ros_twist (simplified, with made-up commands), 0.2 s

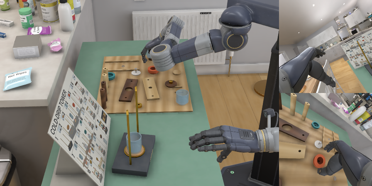R -27 -647 77, 0 1 -100, 18 -98 -1, 70, tips 15 4 125, 23 89 126, 6 89 126, -10 40 66, -21 39 59. L 711 -67 289, 26 -68 -69, -43 56 -71, 96, tips 15 12 123, 21 -106 124, 4 -106 125, -13 -107 122, -28 -104 102. Base. Camera 1501 203 1013, -72 -44 -54, -50 86 -3

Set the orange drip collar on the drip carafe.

right_twist: {linear: {x: -0.022, y: -0.004, z: -0.076}, angular: {x: 0.00, y: 0.00, z: 0.00}}
right_gripper: {position: 0.071}
right_thumb: {thumb_x: 0.000, thumb_y: 0.000, thumb_z: 0.000}
right_index: {index_x: 0.000, index_y: 0.000, index_z: 0.000}
right_middle: {middle_x: 0.000, middle_y: 0.000, middle_z: 0.000}
right_ring: {ring_x: 0.000, ring_y: 0.000, ring_z: 0.000}
right_little: {little_x: 0.000, little_y: 0.000, little_z: 0.000}
left_twist: {linear: {x: -0.002, y: 0.000, z: 0.001}, angular: {x: 0.00, y: 0.00, z: 0.00}}
left_gripper: {position: 0.096}
left_thumb: {thumb_x: 0.000, thumb_y: 0.000, thumb_z: 0.000}
left_index: {index_x: 0.000, index_y: 0.000, index_z: 0.000}
left_middle: {middle_x: 0.000, middle_y: 0.000, middle_z: 0.000}
left_ring: {ring_x: 0.000, ring_y: 0.000, ring_z: 0.000}
left_little: {little_x: 0.000, little_y: 0.000, little_z: 0.000}
cmd_vel: {linear: {x: 0.000, y: 0.000}, angular: {z: 0.00}}
